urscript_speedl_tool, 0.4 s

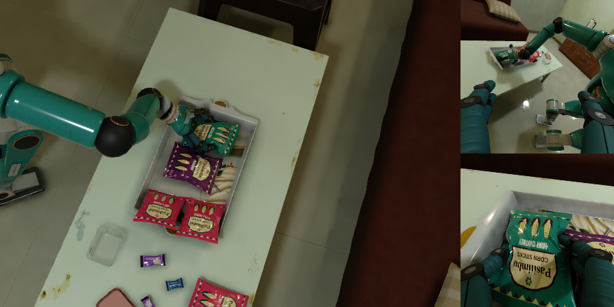R 32 1675 790, 72 69 -11, -10 -6 -99, 70, tips 0 -48 146, 12 39 147, -12 39 147. L -339 1313 1157, 24 49 -84, -81 -37 -45, 126, tips 0 75 145, 12 -74 147, -12 -74 147. Camera 1704, 5 91 40, 100 -6 0

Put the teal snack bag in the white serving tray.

speedl(in_tool([0.008, 0.001, -0.008, 0.00, 0.00, 0.00]), a=5) # right
rq_move(47) # right
set_thumb([0.000, -0.040, 0.000]) # right
set_index([0.000, 0.059, 0.001]) # right
set_middle([0.000, 0.053, 0.000]) # right
speedl(in_tool([0.000, 0.000, 0.000, 0.00, 0.00, 0.00]), a=5) # left
rq_move(0) # left
set_thumb([0.000, 0.000, 0.000]) # left
set_index([0.000, 0.000, 0.000]) # left
set_middle([0.000, 0.000, 0.000]) # left
